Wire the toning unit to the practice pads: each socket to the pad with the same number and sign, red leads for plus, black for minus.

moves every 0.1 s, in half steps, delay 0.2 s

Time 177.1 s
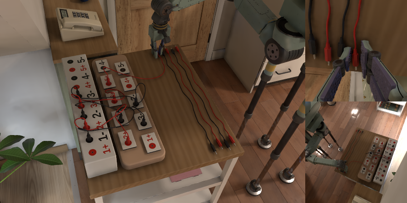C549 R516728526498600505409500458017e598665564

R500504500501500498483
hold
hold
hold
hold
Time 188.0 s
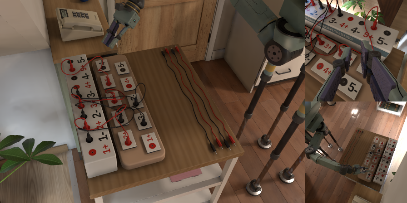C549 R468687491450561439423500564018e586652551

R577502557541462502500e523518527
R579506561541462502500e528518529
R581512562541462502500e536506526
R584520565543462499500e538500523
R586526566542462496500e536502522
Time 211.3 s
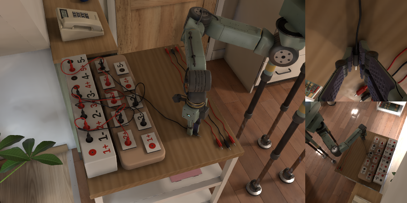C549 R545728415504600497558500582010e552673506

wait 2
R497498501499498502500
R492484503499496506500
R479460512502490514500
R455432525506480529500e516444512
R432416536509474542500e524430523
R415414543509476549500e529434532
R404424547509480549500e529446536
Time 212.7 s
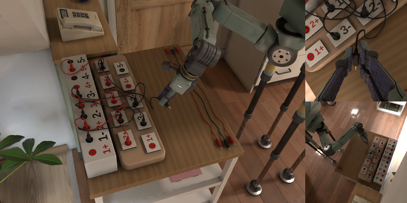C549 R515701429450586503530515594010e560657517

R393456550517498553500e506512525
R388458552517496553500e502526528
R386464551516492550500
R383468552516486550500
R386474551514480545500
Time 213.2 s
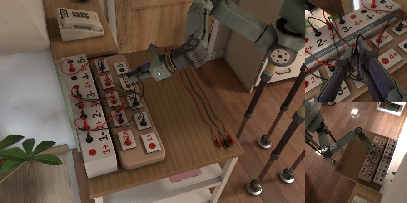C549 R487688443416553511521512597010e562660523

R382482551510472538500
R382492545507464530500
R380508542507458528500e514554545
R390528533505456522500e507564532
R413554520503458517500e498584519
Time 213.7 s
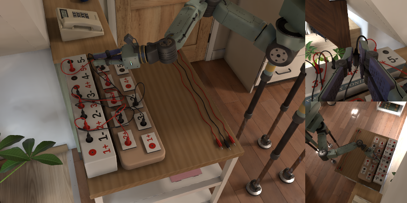C549 R457681456402519497498505600010e565668534

R443564508502468510500
R470558501500482504500
R490538497
R499518497
hold
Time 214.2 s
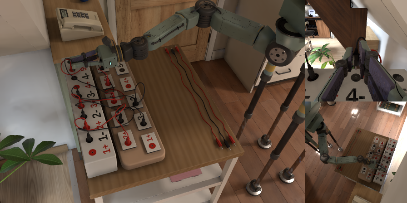C549 R437692461405507468468499595010e565684538

hold
hold
R500502500
R500508500
R500512500
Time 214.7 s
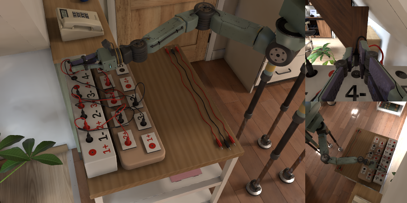C549 R437694460406507468468499595010e564686538

R500512500502500501500
R499510502
R499510502502500501500
R497510501
R496508498
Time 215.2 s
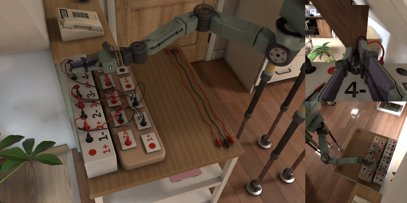C549 R437697461406507468468498595010e564688538

R496506498
R496506498
R498508499
R500510500
R500514500
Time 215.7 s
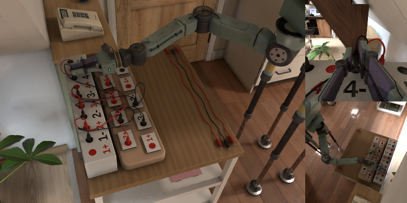C549 R436699460406507468468498595010e564690537

R500518500
R500520500
R500522500501500498500
R500524500502500496500
R498528499
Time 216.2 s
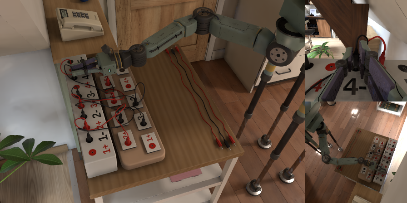C549 R436700460405506468468498595010e564692537

R498532499503500495500
R498534499501500494500
R498538499501500494500
R498542499502500492500
R497546496
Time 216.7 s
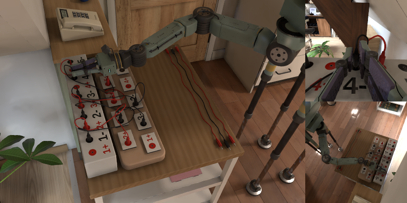C549 R436701461406507468468498595010e564692537

R497544496
R496550498
R496508498502500496500
hold
hold
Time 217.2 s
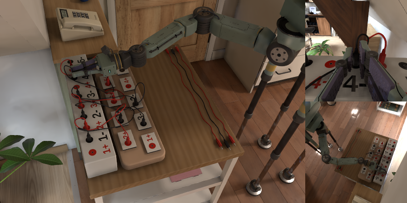C549 R436702461406508468467498595011e564691536

hold
hold
hold
R498502499499502497500
R498496499
R499496497500500500500
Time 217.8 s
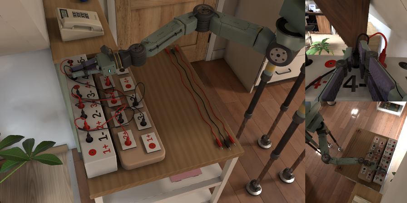C549 R436702460406510468467498595010e564688536

hold
hold
R500500500500500500500
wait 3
R500500500500500500510
R500498500500500500507
R498496499499500502500
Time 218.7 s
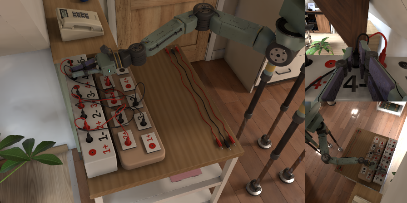C549 R436702460406512468468498595010e564687536

hold
hold
R503500499
R506500501
R523496507
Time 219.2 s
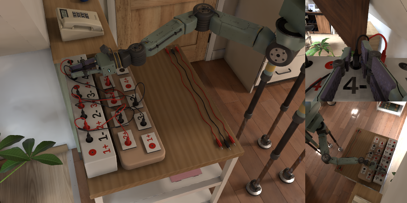C549 R435701460406511468468498595018e563687536

R546486511499504497500
R575472501496514485500
R596464485494528471500
R612466470493536463500
R615476460492536461500
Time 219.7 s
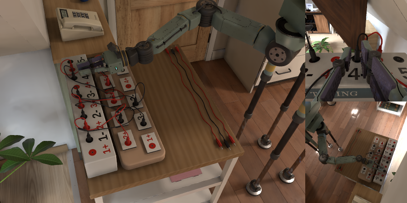C549 R445698462405514472472501596018e567682541

R612484452491534458500e490440457
R615486447488532456500e479470452
R617490443487532454500e475474446
R617494441485530453500e474472439
R617496439485528453500e469490436
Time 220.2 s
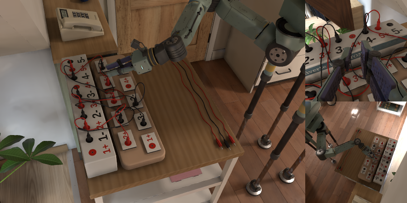C549 R474692451411545498504513599018e567662534

R614500440482526454500e471498437
R615502438481526453500
R615502438481526453500
R615504438480526455500
R613506437481526457500e480504441
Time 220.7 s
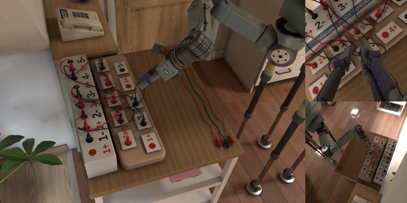C549 R504691436437577507535520591018e561658519

R614508435482528460500e490486446
R615508433482532460500e497476452
R614510435482534464500e496486454
R612512434483534467500e491500451
R615518433486538469500e490508448
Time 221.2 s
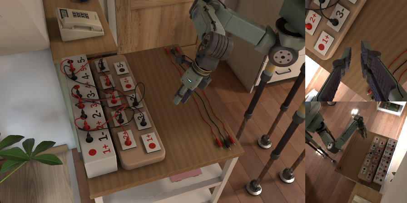C549 R534693420470595503563517576018e557657505

R612524434487540472500e490510448
R599530443490538475500e491512458
R589534450491534478500e492514465
R559532466494526486500
R531528482495516491500
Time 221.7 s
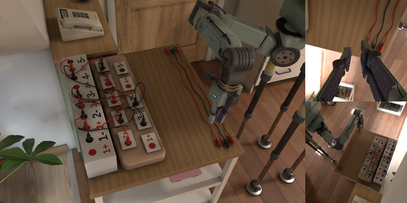C549 R562698403495600497587506548018e555658493

R512518493496508494500
hold
hold
hold
R497512505
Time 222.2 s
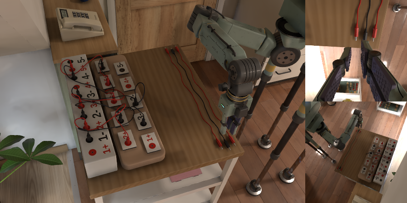C549 R571704399502600493593501535018e554661490

R494526513500502500500
R490544522
R488558525500504500500e494528530
R490564522501504498500e495528529
R495564515501504498500e495528520
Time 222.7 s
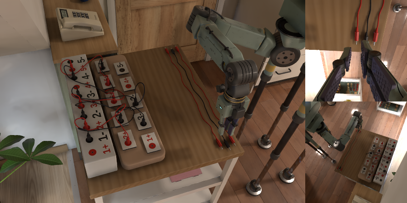C549 R569709401502600493594501535018e553664493

R498560508500504500500e494530513
R498552504e495526506
R499538502e497516501
R500524500e498508504
R500510500
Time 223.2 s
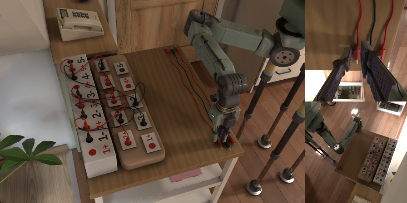C549 R568725405502600493595500532018e551671498

hold
hold
R500502500500500500482
hold
hold
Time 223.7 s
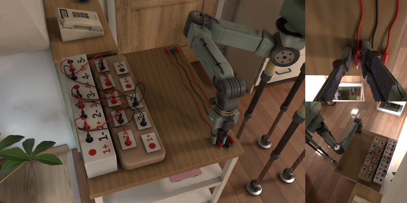C549 R568728405502600493595500531018e551672498

hold
hold
hold
hold
hold
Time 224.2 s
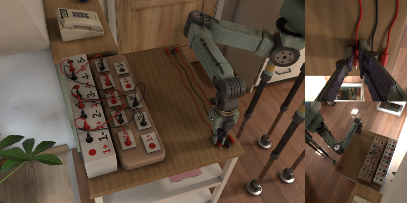C549 R568728405502600494595500531010e551672498

hold
R500502500
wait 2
R499494502502498501500
R495480506505494504500
R484458519509482513500
R470438539515470523500
R454430553519462529500e520436519
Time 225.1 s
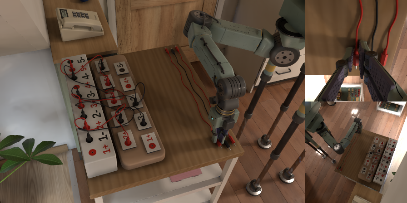C549 R567726405501600495594501533009e551671497

R438430563521458535500e524436532
R427438571522460537500e526448546
R418448578522464542500e531456560
R412454580521466544500e534464568
R406456583522468546500e538468577
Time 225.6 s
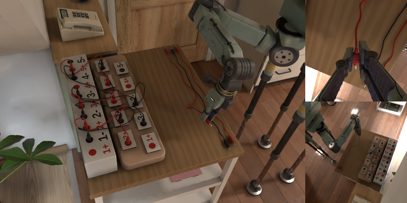C549 R554709419474596507576516563009e556657504

R405462581521470544500e542476578
R401468581523470544500e538500583
R402474577523470544500e530526584
R407478573523470544500e533532583
R410484565523468544500e534548585
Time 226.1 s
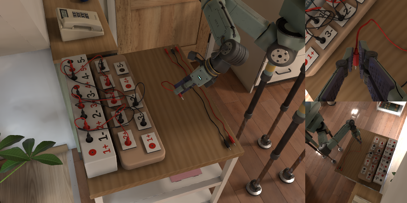C549 R530699441437577511545525586009e566651524

R414490558521466544500e541552585
R417498551517466542500e551544583
R423504545517464542500
R426514537515460543500
R431528528513458542500
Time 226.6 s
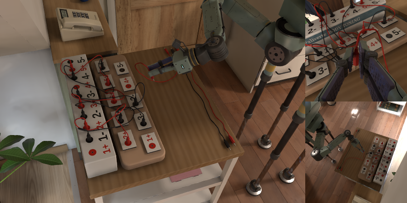C549 R507695458411545501510517598009e576662546

R441542520510460538500
R458552509507466532500
R475552501505476522500
R488546497502488510500
R495532496
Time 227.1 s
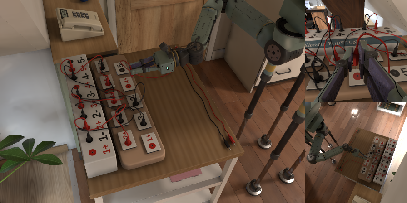C549 R490702465405514473473502596009e588681561

R497516496
hold
hold
hold
R502502501
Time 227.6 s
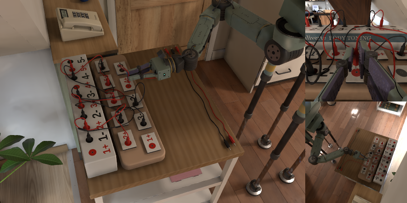C549 R488709464406510468468500595009e589689562

R501506503499500502500
R501510503
R499512502501500503500
R497510501
R497506501
R496506498
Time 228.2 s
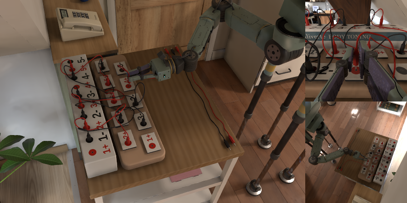C549 R489711465406509468468500595009e589692562

R496506498
R498508499
R500508500
R502512501
R502514501
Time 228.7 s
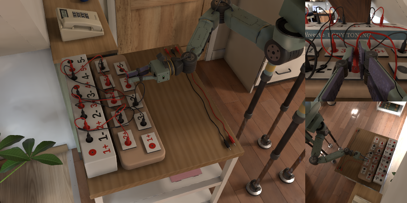C549 R488712464405508468468499595009e589693562

R500516500
R500516500500500496500
R500518500501500494500
R500522500
R500524500502500492500
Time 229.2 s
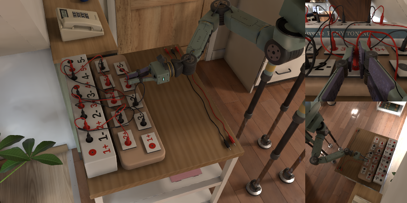C549 R488714465405507468468499595009e589696562

R498528499
R498532499
R498530499502500492500
R497534501503500490500
R497538501
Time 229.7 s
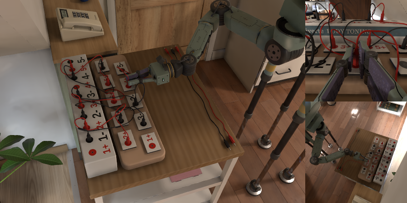C549 R488715464405508469468499595009e589696562

R497542501
R497546501
R497546501
R496504498501500498500
R496504498499500497500
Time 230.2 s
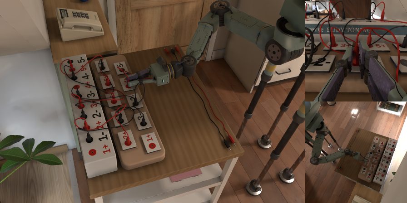C549 R488717464405508469468498595010e589698562

hold
hold
hold
hold
R496500500
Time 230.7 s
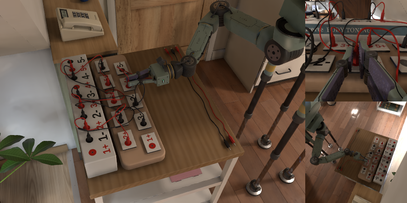C549 R488717464405508469468498595009e589697562

R496498500
R498496499
hold
hold
Re496490498
Re491466496
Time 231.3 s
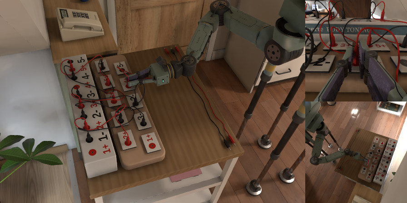C549 R488717464405509469468498595009e589696562

Re486444493
Re485432490
R498498499e486436489
R498498499500500500510e488452488
R498498499500500500508e493474492
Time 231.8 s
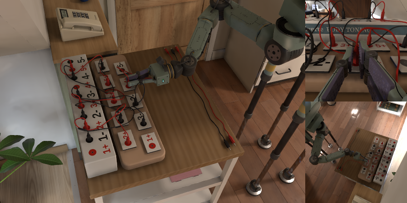C549 R488717464405509469468499595009e586686560

Re497490496
hold
R502500501
R504498502
R513496504
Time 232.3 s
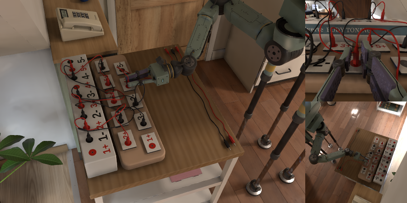C549 R487717464406509469468498595017e585680559

R531486510500498500500
R539474517504486497500
R538466518510468494500
R533462518516454490500
R532458522520448490500
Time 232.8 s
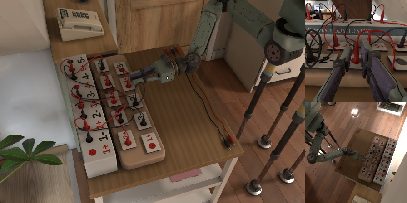C549 R493713466407510465465498594017e591676562

R529456527520448490500
R527458531522448491500
R526460537524450492500
R527458544528450493500
R530460552529450494500
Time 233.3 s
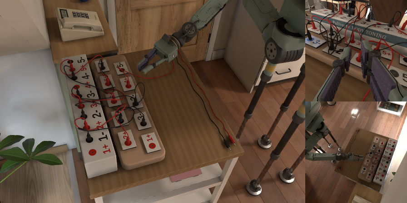C549 R501703472431526433428489569017e611665569

R530462561531452495500
R531466569536458495500
R532472576540462495500
R533478583545464495500e492462485
R532488589547470494500e489482490
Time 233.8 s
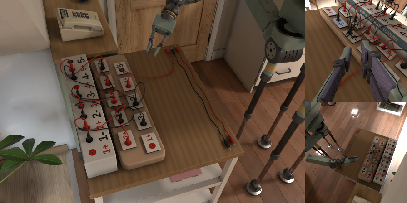C549 R509693487464550421407480529017e614662570

R532498594550476493500e488500497
R531508593553480492500e489496495
R529514587554484493500e490492493
R526520584554484493500e487496494
R525526581555484491500e490492493
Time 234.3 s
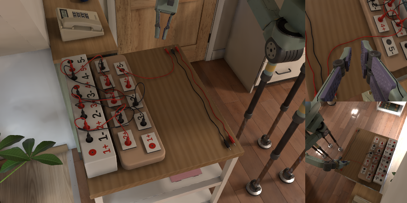C549 R518691510485581443402480497017e613657568

R523532576555484491500e490492493
R519536565552486494500e494494495
R514538549546486496500e496490494
R509536536539486497500
R505526518525490499500
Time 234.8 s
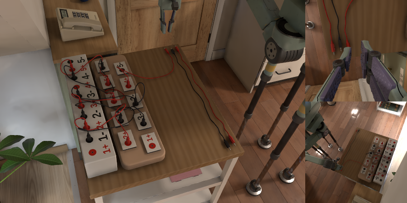C549 R525698530496599485403493477017e611656566

R503516508515494501500
R501508503
hold
hold
hold
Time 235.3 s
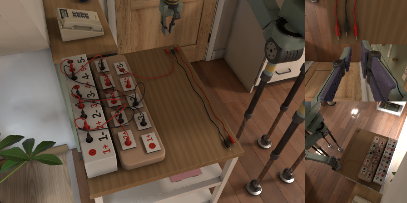C549 R526703535497600507405499468017e611653565

R502512492
R505526485
R507546477499502497500
R509558473
R508566475498500499500
R507568481498500499500
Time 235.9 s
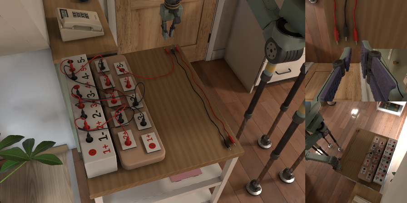C549 R527709532498600506405500469017e610655566

R503562488
R503554495498500499500
R501538498
R500524500
R500510500
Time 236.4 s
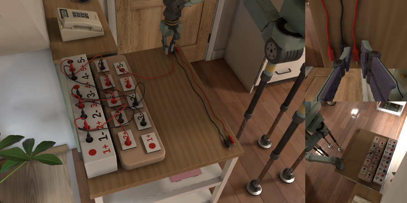C549 R528725528499600505405501469017e609662568

R500504500
hold
hold
R500504500500500500483
hold
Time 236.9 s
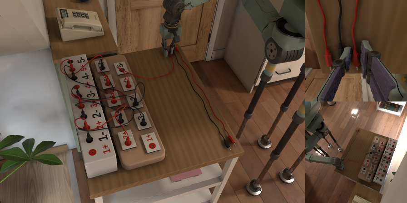C549 R528728528499600505405500470017e609663568

hold
hold
hold
hold
hold
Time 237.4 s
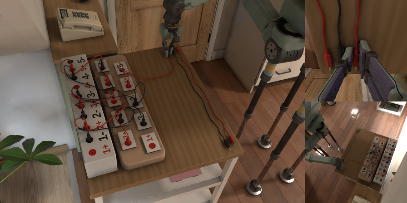C549 R528728528498600504405500470011e609663568

hold
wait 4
R501496498500500496500
R503482495495498491500
R499458479489494481500
R494434462479492465500
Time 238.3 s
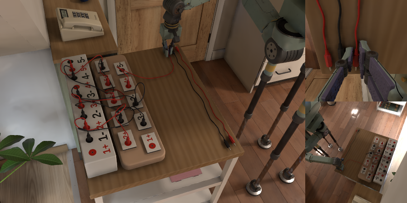C549 R528728528499600504405501470010e608663568

R486420442471492455500
R477420429467496453500
R472428420466504457500
R466436415461514461500e415516441
R463446415458522468500e440508451
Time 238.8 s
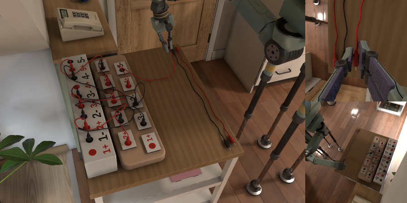C549 R526712517528595485410521463010e592662559

R461454421455528478500e458514468
R459458424453534486500e478526490
R456466430453538491500
R455470436455540496500
R454474440456540503500
